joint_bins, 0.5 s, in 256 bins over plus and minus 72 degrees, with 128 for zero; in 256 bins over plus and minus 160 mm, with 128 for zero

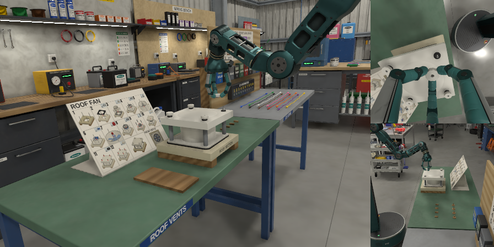R joints 27 32 90 -24 -89 -147, 510 -273 1047, 0 0 -100, -39 92 0, 22, tips 0 -19 150, 17 10 151, -17 10 151. Torso joints 804. Base. Camera 382 878 1233, 22 -94 -26, -97 -21 -6

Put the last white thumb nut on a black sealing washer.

129 121 129 129 135 129 14 128 128 128 128 128 128 128 128 128 128 128 128 128
